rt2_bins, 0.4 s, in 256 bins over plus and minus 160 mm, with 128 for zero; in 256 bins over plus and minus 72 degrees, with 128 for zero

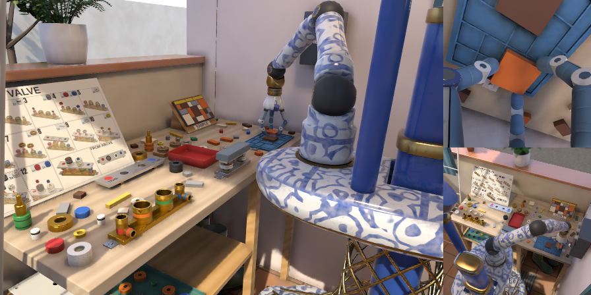R 376 -405 808, 0 0 -100, 100 -3 0, 52, tips 0 -33 146, 30 17 147, -30 17 147. Base. Camera -123 893 1193, 47 -82 -32, -86 -50 3

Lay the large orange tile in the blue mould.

0 128 128 126 128 128 128 160 128 122 129 138 132 130 118 132 130 128 128 128
